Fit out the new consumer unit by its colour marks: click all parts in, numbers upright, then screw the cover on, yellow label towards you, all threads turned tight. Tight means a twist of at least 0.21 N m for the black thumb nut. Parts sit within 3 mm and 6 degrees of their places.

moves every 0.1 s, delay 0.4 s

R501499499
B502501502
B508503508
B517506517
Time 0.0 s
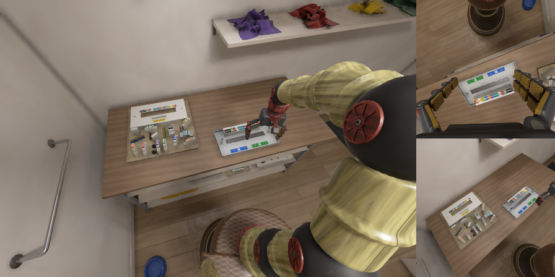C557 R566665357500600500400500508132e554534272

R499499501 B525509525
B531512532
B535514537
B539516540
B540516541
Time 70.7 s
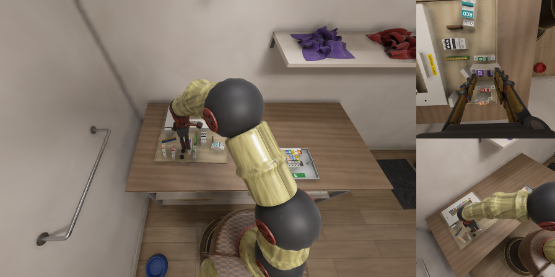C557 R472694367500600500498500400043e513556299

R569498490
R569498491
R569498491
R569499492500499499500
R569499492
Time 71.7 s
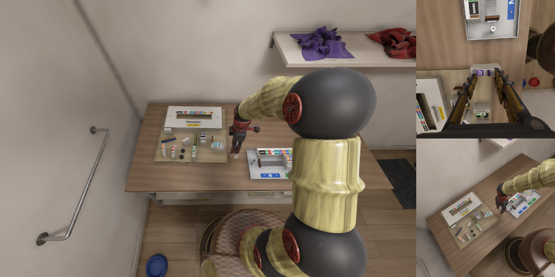C557 R540693359499600500500500400043e544544290

R569499492
R569503492
R568508492
R561522493
R552532495
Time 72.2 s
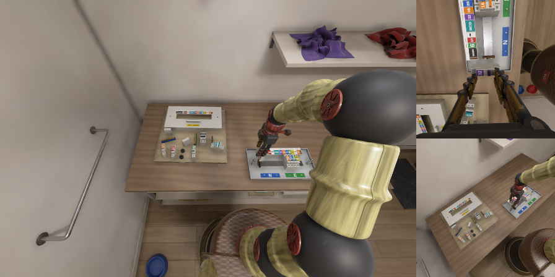C557 R574693355499600500500500400043e558544288

R535532496
R521522497501499498500
R508510498
hold
hold
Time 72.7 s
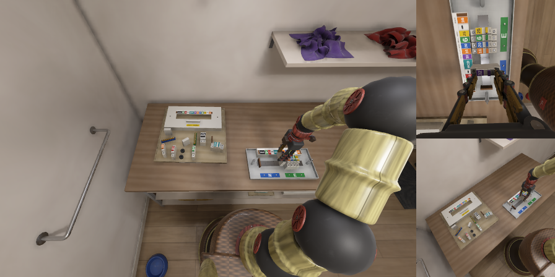C557 R605705351499600499500499400043e576552294

hold
hold
hold
R499498500
R498498500
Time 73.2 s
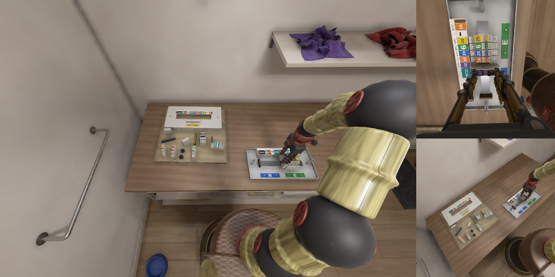C557 R608708351501600500501500400043e578554295

hold
hold
hold
R504506500
R507515500499500500500
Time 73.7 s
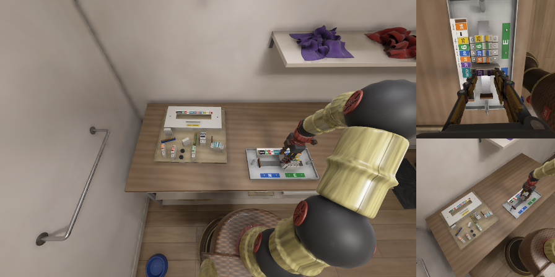C557 R608708352501600500501500400043e578554296

R506518500
R503514500
R500512499
R499512498
R499513499
R499517500
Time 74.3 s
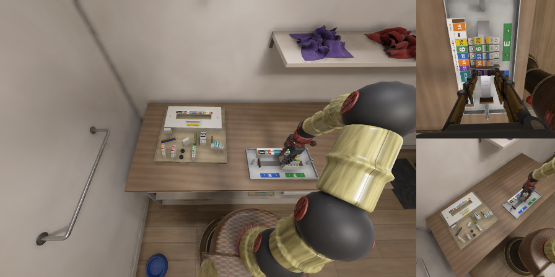C557 R610713352500600499501499400043e580557299

R499518499
R499516499
R499505499
R499495499
R499493499
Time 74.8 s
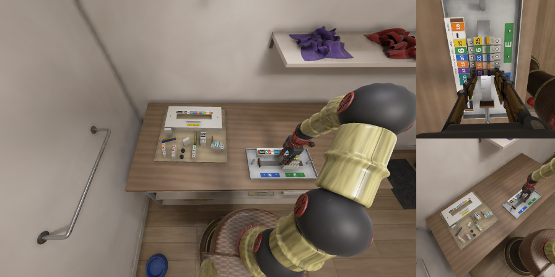C556 R611716354502600499501499400044e582560304

hold
hold
R499493499500499500512
hold
hold
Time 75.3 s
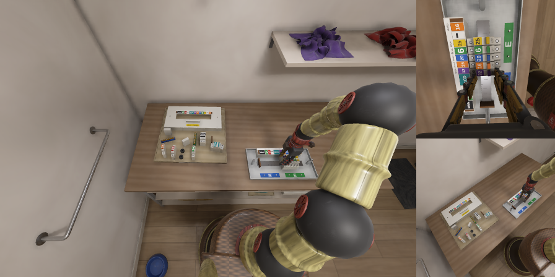C557 R609716352501600499501499400043e580559300

hold
hold
R498499498500500501500
hold
hold
hold
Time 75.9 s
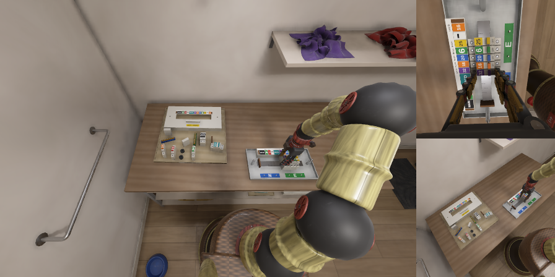C557 R610714352501600500501500400053e580558299

hold
hold
R499499499
hold
R499499499
hold
